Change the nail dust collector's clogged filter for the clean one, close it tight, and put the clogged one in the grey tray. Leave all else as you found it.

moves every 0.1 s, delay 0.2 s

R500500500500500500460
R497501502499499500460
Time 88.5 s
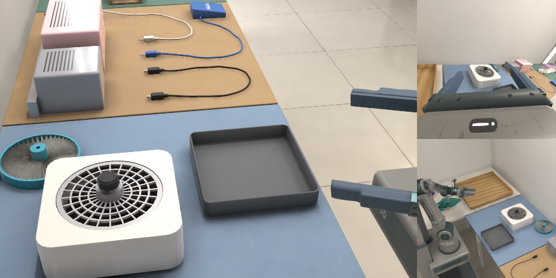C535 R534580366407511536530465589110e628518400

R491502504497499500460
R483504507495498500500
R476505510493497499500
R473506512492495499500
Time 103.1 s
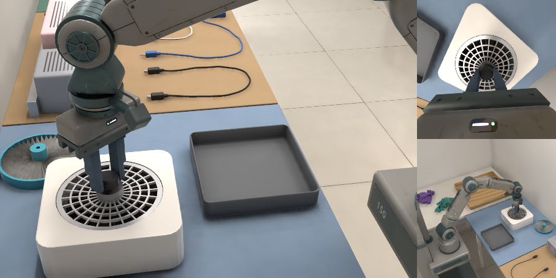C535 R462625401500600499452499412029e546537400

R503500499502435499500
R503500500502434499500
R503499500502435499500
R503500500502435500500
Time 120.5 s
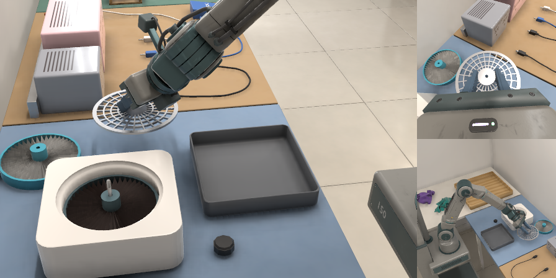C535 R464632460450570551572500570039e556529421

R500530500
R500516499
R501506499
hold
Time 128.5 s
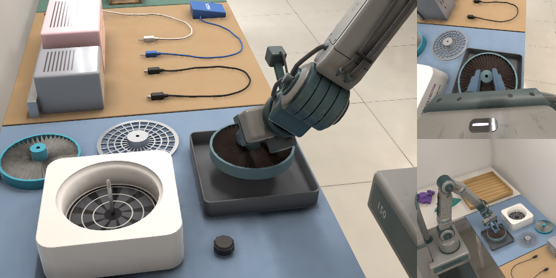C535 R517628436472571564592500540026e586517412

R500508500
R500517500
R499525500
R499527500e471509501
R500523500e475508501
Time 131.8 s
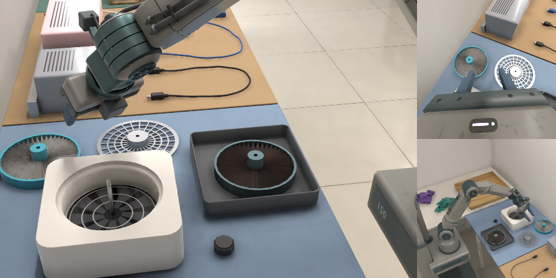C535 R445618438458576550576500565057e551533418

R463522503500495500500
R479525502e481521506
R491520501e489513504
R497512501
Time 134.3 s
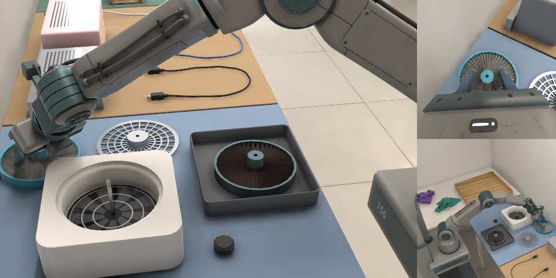C535 R422642443455577546571500570057e527558423

R500500501500500500460
R500500500500500500490
R500498500500500500490
R500489500500500500490
R501477500
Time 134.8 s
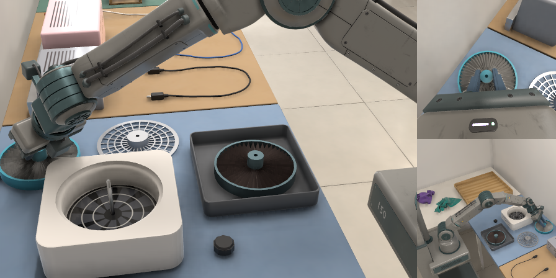C535 R422642443455577546571500570027e527558423

R501462500
R502452499
R507447494500498500500
R513449487500496500500
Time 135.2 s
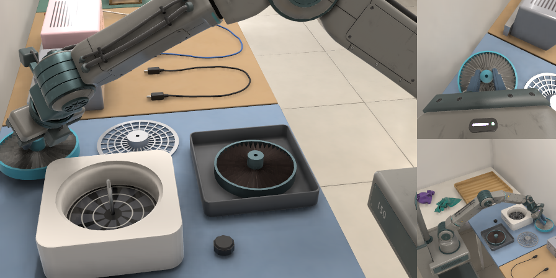C535 R422634443455577546571500570027e529554424

R523460475500493500500
R531474467500491500500
R537487460500490500500
R538494458500489500500
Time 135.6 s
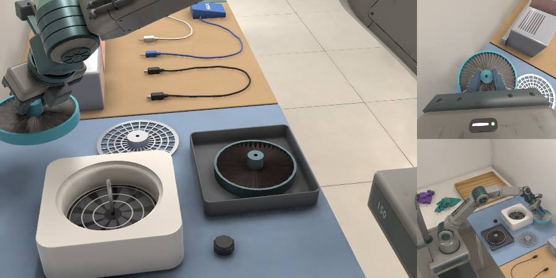C535 R426614438453577543567500574027e538544423

R538500458500489500500
R539501458499489499500
R539500458500489499500
R538500459500489499500
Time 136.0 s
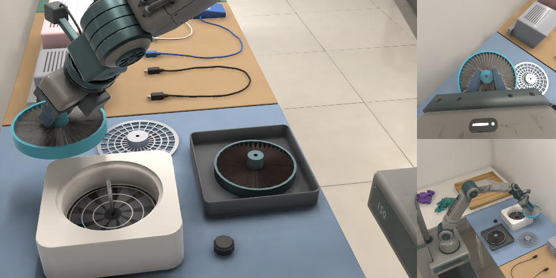C535 R441611422446576536556500583027e553531419

R532502465500490500500
R525505474499493500500
R514508484500496500500
R506509493500498500500
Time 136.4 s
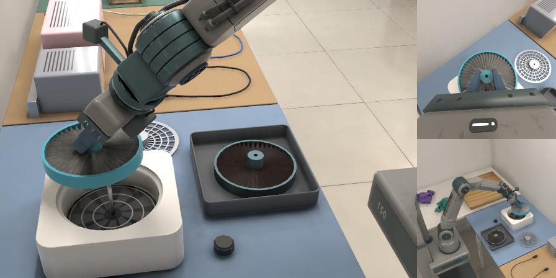C535 R457611406442576528543500590027e565524415

R501507498
R500504501
hold
R500501501
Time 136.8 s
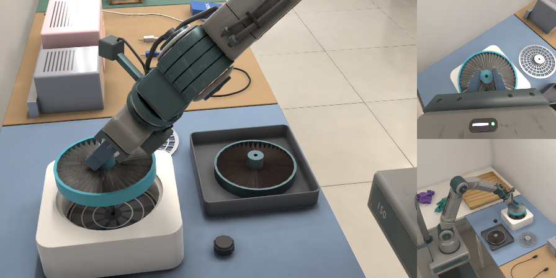C535 R460614402441577525539500592027e566523414

hold
hold
hold
R500503500
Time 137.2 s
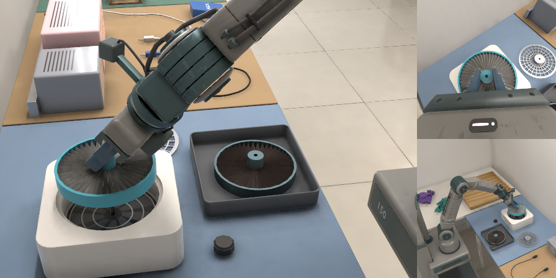C535 R460615402441577525539500592027e566524414

R500506500
R500509500
R500508500
R500508500
R501507500
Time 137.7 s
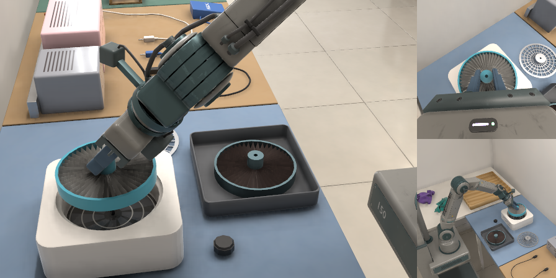C535 R460617402441577525539500592027e565524413

R501505500
hold
R500500500
hold
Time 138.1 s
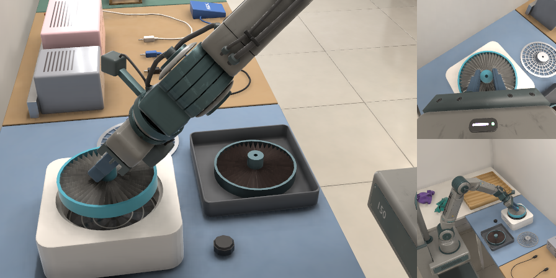C535 R461620402441576525539500592027e564525413

hold
R500510500
R500521500e488506501
R499530500e483509499
R499531500
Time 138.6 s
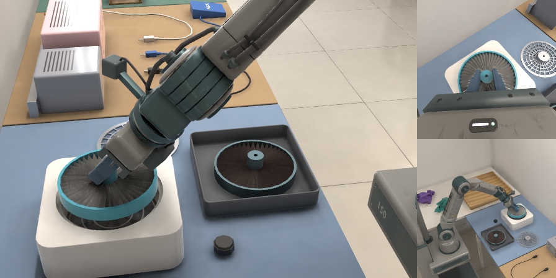C535 R461622402441577525539500592027e563525413

R500526500
R500519500
R500509500
hold
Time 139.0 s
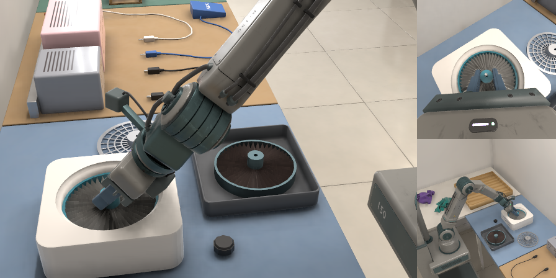C535 R460634402441576525539500592027e556529411

hold
R500503500499500499537
hold
hold
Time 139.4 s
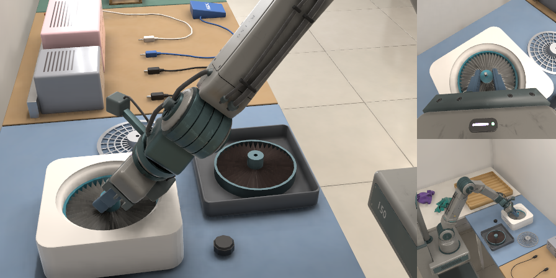C535 R460634402440576525539500592029e556529411

hold
R501500502
R502491501
R504479503500501500500
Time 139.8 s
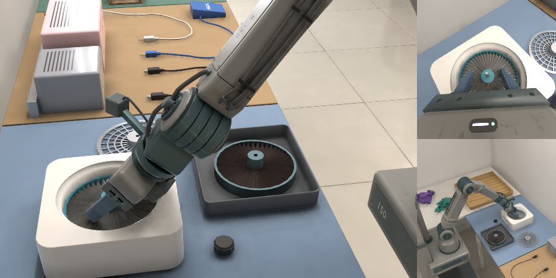C535 R460634402441577525539500592063e556529411

R507465511500504501500
R509460524501507501500
R509469540501511501500
R507482552501514502500
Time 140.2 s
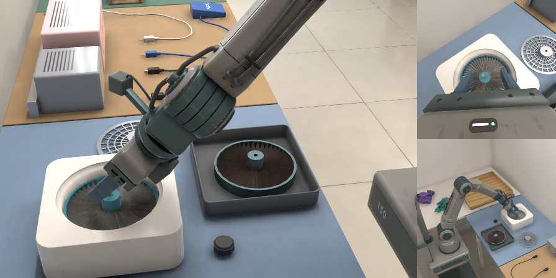C535 R462625405441576527542500591064e561526413

R506494560501516502500
R506498562501516502500
R506500562502516502500
R506502560502516502500
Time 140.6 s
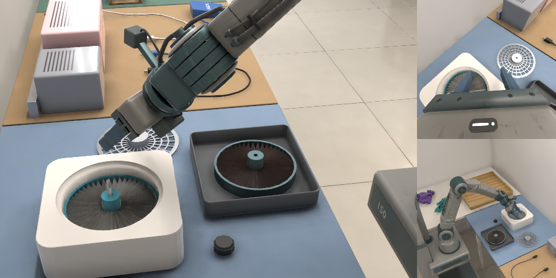C535 R465618426446575539559500581064e568523416

R505511556502515502500
R503521550501513501500
R501528534501508501500
R499529518501504500500
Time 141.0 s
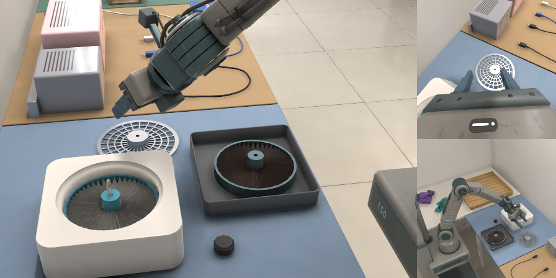C535 R467621449454572551574500567064e566524419

R499523506
R499515502
R500507500
R500504500
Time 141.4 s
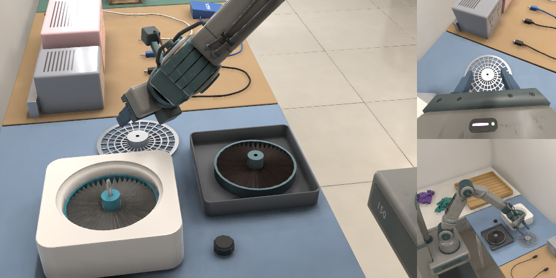C535 R467631456457572554578500563064e558528421

R500502500
hold
hold
hold
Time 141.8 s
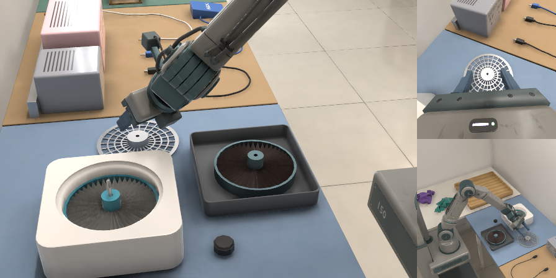C535 R467633456456572554578500563064e556529421

R497508504
R494517508
R492524510
R494524507
R496520504
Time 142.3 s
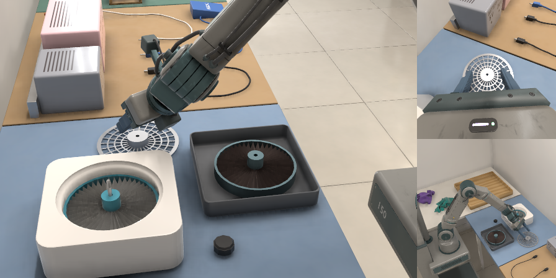C535 R466636458457572554578500563064e554531422

R498516502e490508504
hold
R500503500
R500500500
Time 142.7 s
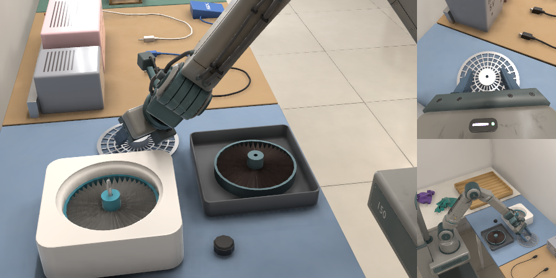C535 R464644460457572554578500563064e548535423

hold
hold
R500500500500500500460
R500500500500500500460
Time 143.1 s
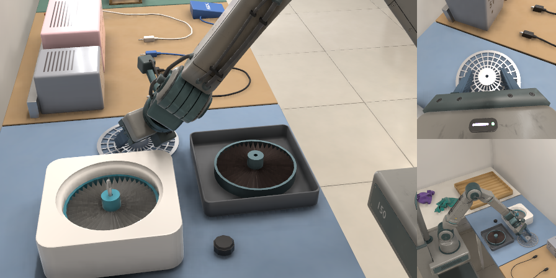C535 R464645460456572554578500563064e547535423

R500500500500500500460
R500500500500500500461
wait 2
R500494500
R501484500
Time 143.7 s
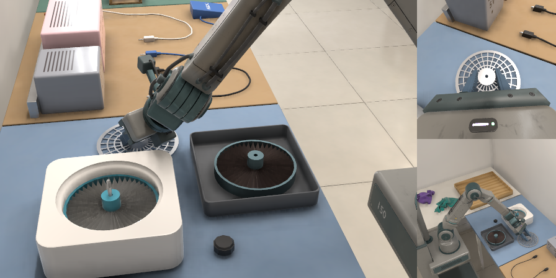C535 R464645460457572554578500563039e547536423

R501470500
R501456499
R500449494500499501500
R499447485500496501500
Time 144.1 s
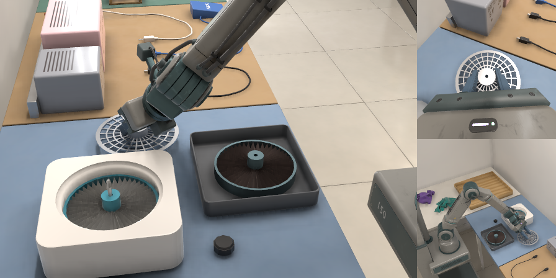C535 R464637460456572554578500563039e551533423

R498456472500492500500
R497468458500489500500
R496482448500486500500
R496492442500485500500
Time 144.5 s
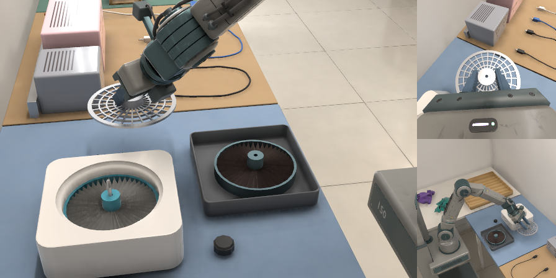C535 R464618452452572551573500568039e563525422

R496498442500484500500
R496501441500484500500
R496500441500484500500
R496499441500484500500
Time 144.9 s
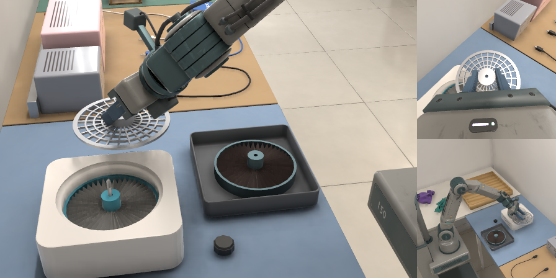C535 R462615429443572540557500582039e568523417

R497501448500486500500
R498504458500489500500
R498506472500492500500
R499507486
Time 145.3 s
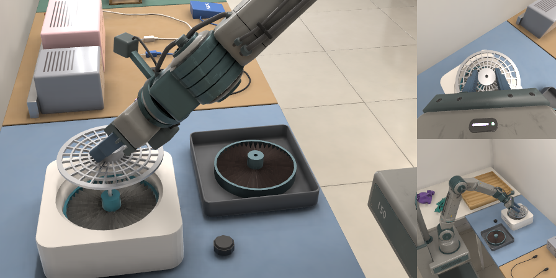C535 R461615407436571528539500592039e568523413

R500507495
R500506500
hold
R500501501
